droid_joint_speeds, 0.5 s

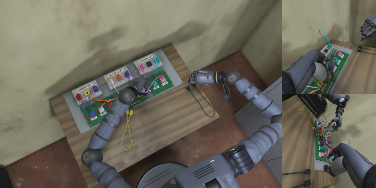R joints 11 75 -11 106 113 -47 -66, 513 -333 131, 41 16 -90, 37 87 32, 14, tips 15 26 124, 15 67 125, 6 43 74, -10 40 66, -21 39 59. L joints 73 18 -67 86 70 -62 33, 581 -77 164, -17 -31 -93, -81 58 -4, 16, tips 15 -25 125, 15 -68 125, 7 -43 74, -10 -40 66, -22 -39 60. Torso joints 662. Base. Camera 152 223 1489, 30 -19 -94, -47 -88 3

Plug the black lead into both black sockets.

[-0.43, -0.07, 0.40, 0.00, 0.09, 0.02, -0.88, 0.86, 0.000, 0.000, 0.000, 0.000, 0.000, 0.000, 0.000, 0.000, 0.000, 0.000, 0.000, 0.000, 0.000, 0.000, 0.000, 0.00, 0.00, 0.07, -0.02, 0.32, -0.11, -0.42, 0.83, 0.000, 0.000, 0.000, 0.000, 0.000, 0.000, 0.000, 0.000, 0.000, 0.000, 0.000, 0.000, 0.000, 0.000, 0.000, 0.000, 0.000, 0.000, 0.000]
